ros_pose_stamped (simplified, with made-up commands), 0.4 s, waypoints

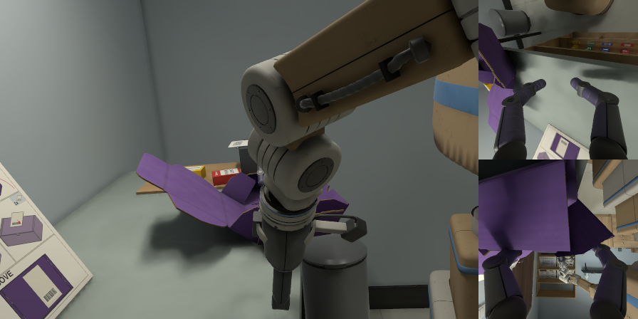R 408 -111 59, -13 82 -55, -99 -15 2, 100, tips 0 -59 145, 0 58 146. L 330 294 47, 26 -48 -84, -14 84 -53, 40, tips 0 28 146, 0 -28 147. Base. Camera 175 809 344, 34 -91 -24, -94 -32 -11
right_pose: {position: {x: 0.4084, y: -0.1114, z: 0.0589}, orientation: {x: -0.665, y: 0.578, z: 0.364, w: 0.303}}
right_gripper: {position: 0.0997}
right_thumb: {thumb_x: 0.0000, thumb_y: -0.0585, thumb_z: 0.1452}
right_index: {index_x: 0.0000, index_y: 0.0578, index_z: 0.1463}
left_pose: {position: {x: 0.3303, y: 0.2937, z: 0.0474}, orientation: {x: -0.103, y: 0.953, z: -0.264, w: 0.106}}
left_gripper: {position: 0.0400}
left_thumb: {thumb_x: 0.0000, thumb_y: 0.0284, thumb_z: 0.1459}
left_index: {index_x: 0.0000, index_y: -0.0282, index_z: 0.1466}
base: {forward: 0.0000, left: 0.0000, turn_left: 0.000}

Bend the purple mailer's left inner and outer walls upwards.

right_pose: {position: {x: 0.4084, y: -0.1114, z: 0.0549}, orientation: {x: -0.673, y: 0.561, z: 0.369, w: 0.310}}
right_gripper: {position: 0.1009}
right_thumb: {thumb_x: 0.0000, thumb_y: -0.0585, thumb_z: 0.1462}
right_index: {index_x: 0.0000, index_y: 0.0584, index_z: 0.1461}
left_pose: {position: {x: 0.3300, y: 0.2943, z: 0.0472}, orientation: {x: -0.103, y: 0.953, z: -0.264, w: 0.106}}
left_gripper: {position: 0.0398}
left_thumb: {thumb_x: 0.0000, thumb_y: 0.0293, thumb_z: 0.1466}
left_index: {index_x: 0.0000, index_y: -0.0288, index_z: 0.1468}
base: {forward: 0.0003, left: 0.0008, turn_left: 0.000}
